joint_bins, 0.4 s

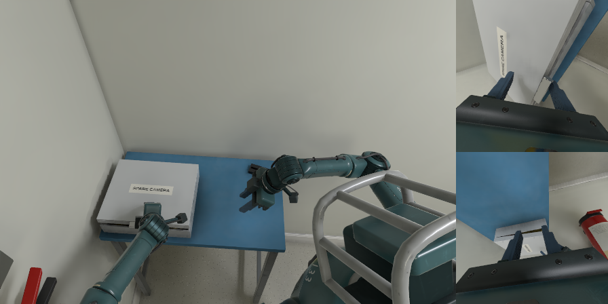R joints 71 24 -69 113 67 -80 21, 427 37 170, 24 45 -86, -88 48 0, 40. L joints 102 66 -119 112 -128 49 -49, 534 314 106, 62 0 -79, -72 40 -57, 72. Torso joints 371. Base. Camera 12 319 1034, 55 -29 -78, -43 -90 3

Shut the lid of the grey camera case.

128 128 128 128 128 128 128 92 122 127 127 126 121 124 133 167 128 128 128 128
